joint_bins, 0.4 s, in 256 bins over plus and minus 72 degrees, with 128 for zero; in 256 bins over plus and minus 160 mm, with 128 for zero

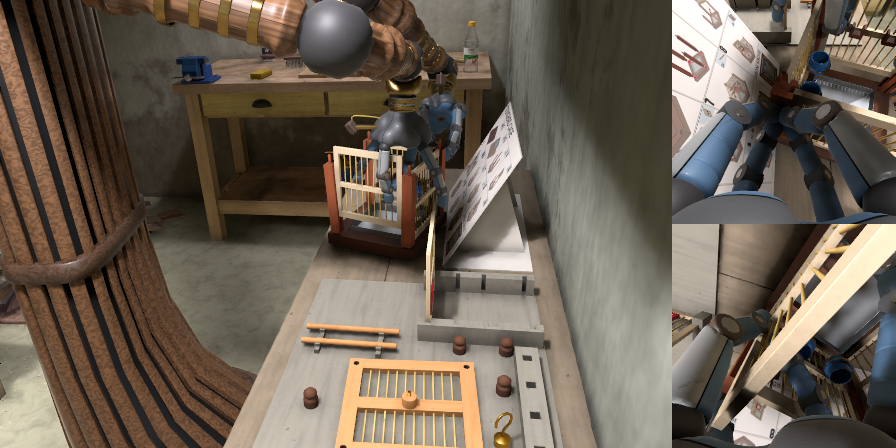R joints 9 73 -102 85 76 -82 26, 604 91 159, -7 -9 -99, 59 80 -11, 0, tips 0 -32 186, 116 0 177, 1 -16 161, -115 0 177. L joints -7 79 124 63 -72 -107 -24, 711 248 185, -9 -83 -54, -75 -30 59, 0, tips 0 4 175, 10 -5 177, -1 -11 179, -11 -3 178. Torso joints 492. Camera 584 -1123 673, -9 89 -44, 100 7 -7

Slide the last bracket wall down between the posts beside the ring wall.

129 127 127 129 128 126 128 0 128 128 128 128 128 128 128 129 129 128 128 128 130 128 126 127 129 129 129 0 128 128 128 128 128 128 128 128 128 128 128 128 128
